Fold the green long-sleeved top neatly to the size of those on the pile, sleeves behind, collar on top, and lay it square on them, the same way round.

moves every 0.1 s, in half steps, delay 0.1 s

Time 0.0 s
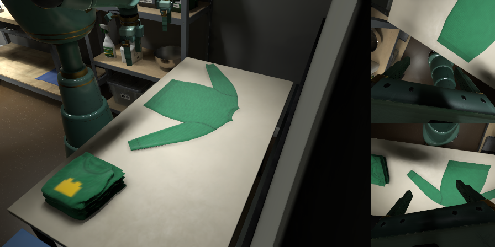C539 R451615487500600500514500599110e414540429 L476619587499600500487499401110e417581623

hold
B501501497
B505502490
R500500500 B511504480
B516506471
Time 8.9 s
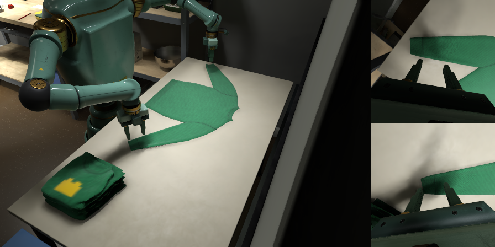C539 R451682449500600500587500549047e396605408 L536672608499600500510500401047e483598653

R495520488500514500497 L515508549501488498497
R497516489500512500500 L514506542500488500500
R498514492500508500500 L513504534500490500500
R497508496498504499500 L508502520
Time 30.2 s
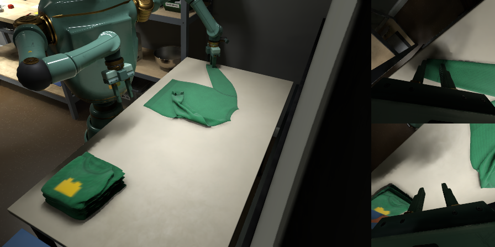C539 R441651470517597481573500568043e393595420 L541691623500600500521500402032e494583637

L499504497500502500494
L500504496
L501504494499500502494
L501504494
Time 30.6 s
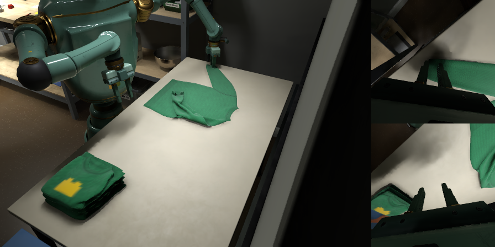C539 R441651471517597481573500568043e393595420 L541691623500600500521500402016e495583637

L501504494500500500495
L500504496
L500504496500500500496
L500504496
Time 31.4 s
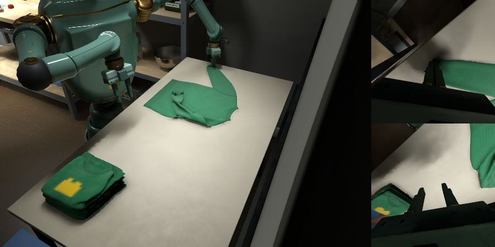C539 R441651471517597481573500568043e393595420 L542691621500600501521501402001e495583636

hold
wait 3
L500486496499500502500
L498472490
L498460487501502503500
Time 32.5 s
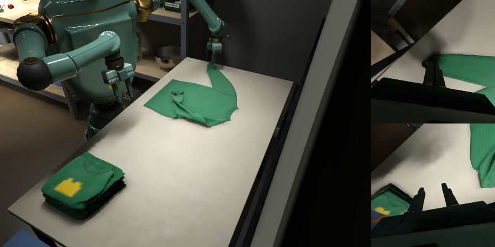C539 R441651470517597481573500568043e393595420 L541681616497600501519502402001e493579637

L487438466502512505500
L484438462500512504500e483484507
L482438457500514504500
L482436452500518504500
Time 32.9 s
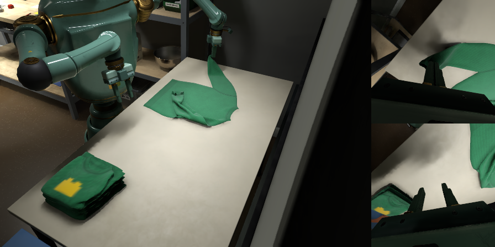C539 R441651470517597481573500568043e393595420 L539668609494600503511503401001e489574638

L478438448500520504500
L474440446500522504500
L473444445500524504500
L471450444498526504500e501498498
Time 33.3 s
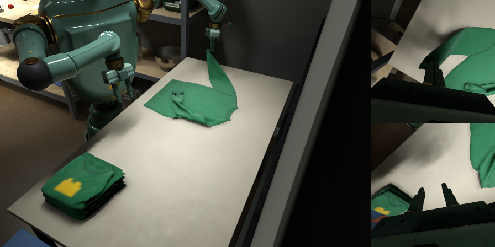C539 R441651470517597481573500568043e393595420 L535655599492600504497504400001e487570638

L468454440496528503500
L469460438496528503500
L468466440498528504500
L470474446502528501500
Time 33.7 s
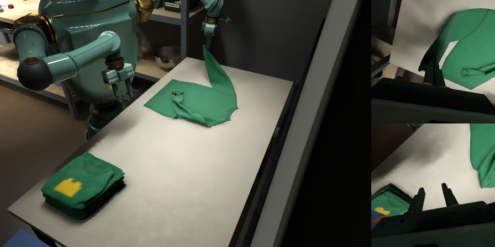C539 R441651471517597481573500568043e393595420 L528645587492600504477502403001e488570638

L471480448503528499500
L472486451501528498500e526518489
L472488455501524498500e526522489
L476490460501520498500
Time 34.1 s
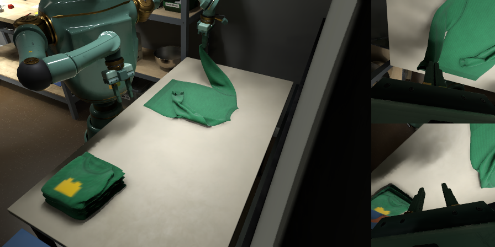C539 R441651470517597481573500568043e393595420 L522641576493600507457503410001e493571635

L479496466503518499500
L486498479
L493498492500504500500
hold
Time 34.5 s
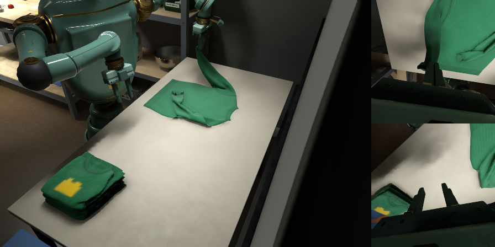C539 R441651470517597481573500568043e393595420 L518640569495599509447505416001e498575632

hold
hold
hold
hold
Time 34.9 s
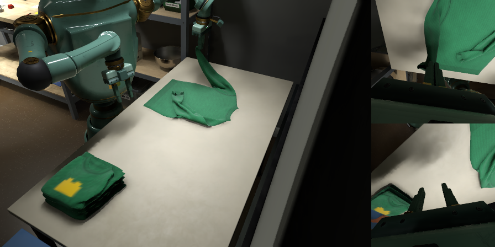C539 R441651471517597481573500568043e393595420 L518639569495599509446505416001e498575632

L499500502
hold
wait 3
L494500490501506498500
L486500479503512499500
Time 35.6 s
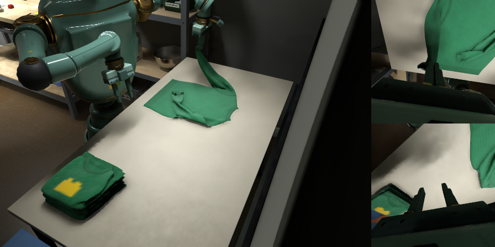C539 R441651471517597481573500568043e393595420 L518639569495599509446505416001e498575632

L481502472504516497500
L478504468504518497500
L478506465504520497500
L474506464503522499500
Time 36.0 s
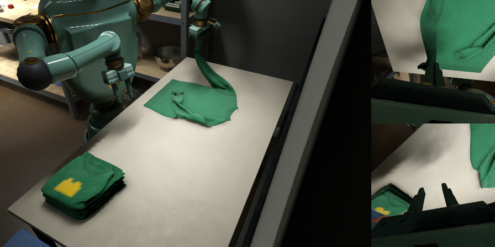C539 R441651470517597481573500568043e393595420 L515640564498599511438508422001e503579629

L472510463504522500500
L471512462505522498500
L469518461506522497500
L470524459506524497500
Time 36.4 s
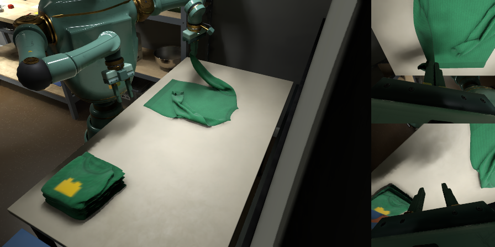C539 R441651471517597481573500568043e393595420 L509642556501599514426510433001e511593620

L468530458505524498500e531560433
L468534458505524498500e528540435
L469538461506524497500e525528436
L470540463506522497500e520522436
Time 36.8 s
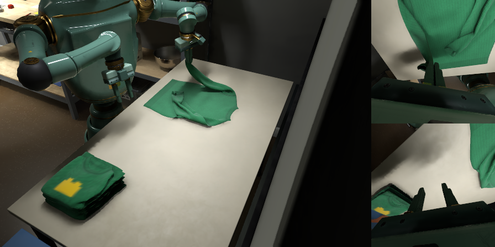C539 R441651471517597481573500568043e393596420 L503648548506598518416515448001e518606607

L469542465506520497500e518520437
L469544468507520499500e514518440
L470546471507518499500e509522441
L474548473505516498500e504524446
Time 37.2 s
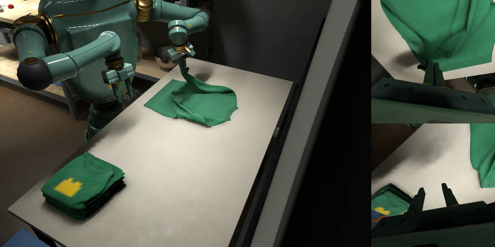C539 R441651470517597481573500568043e393595420 L497657540511597522409519462001e522611593

L475548475505514498500e502526449
L477548479505512498500
L477546483505512498500
L480546487505510498500
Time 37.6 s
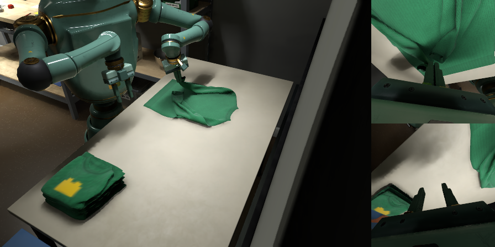C539 R441651470517597481573500568043e393596420 L492668535515596525406522473001e523616582

L483544489504508497500
L487542491504504497500e492522480
L488538493503504499500e492518485
L488536496
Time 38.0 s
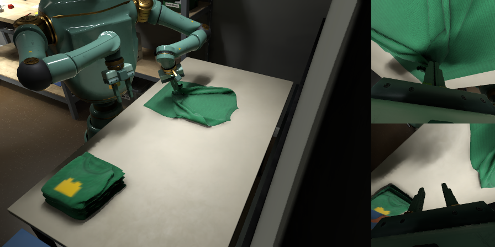C539 R441651471517597481573500568043e393595420 L488677532518594528405524479001e521623576

L491534500500502500500
L494528499501502498500
L496516500
hold
